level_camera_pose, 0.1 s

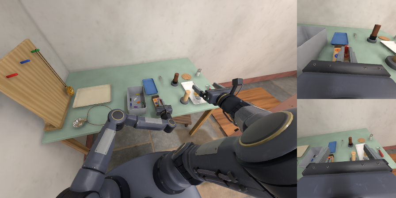R 293 384 403, -18 30 94, 98 3 18, 110. L 91 639 507, -15 14 98, 99 0 15, 13. Camera 708, 0 77 64, 100 0 0
R573596351482530594598503518110 L523660377485514598599500515013

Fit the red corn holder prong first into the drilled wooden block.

L523662377485514598599500515000
